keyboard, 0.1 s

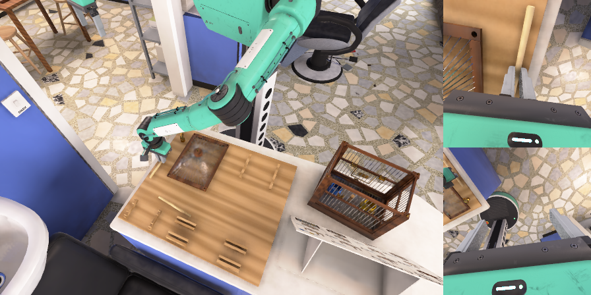R -477 462 883, 0 100 0, -76 0 65, 110. L -280 904 596, 0 100 0, -91 0 42, 9. Base. Camera 930, -2 81 59, 100 2 0

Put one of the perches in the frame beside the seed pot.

L> d5 r12 s1 x8
